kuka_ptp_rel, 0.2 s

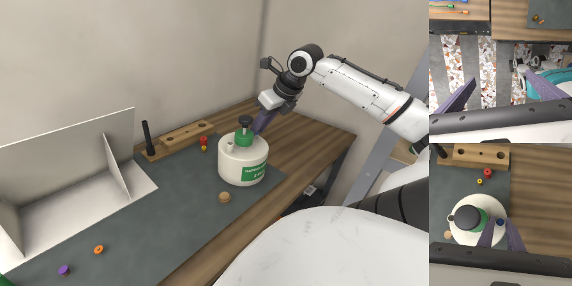R joints 120 108 -103 104 81 -83 11, 376 -605 153, 41 -10 -91, -25 -97 0, 26. L joints 20 120 26 117 -39 112 -140, 230 340 371, 0 0 -100, 0 -100 0, 128. Torso joints 378. Base. Head -51 35. Camera 125 -69 504, 51 -64 -57, -78 -62 0

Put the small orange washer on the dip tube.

R: PTP_REL {A1 0.37, A2 -1.22, A3 3.16, A4 -0.69, A5 0.97, A6 -3.41, A7 -0.01}
